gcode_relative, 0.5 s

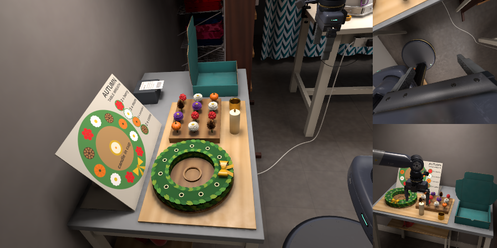R 237 -366 317, 0 0 -100, 0 -100 0, 110. Base. Camera 493 468 695, 21 -74 -64, -98 -17 -12

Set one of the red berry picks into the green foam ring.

G91 G1 X-1.5 Y1.5 Z0.7
M100 (base) 15.9 -20.3 0.0
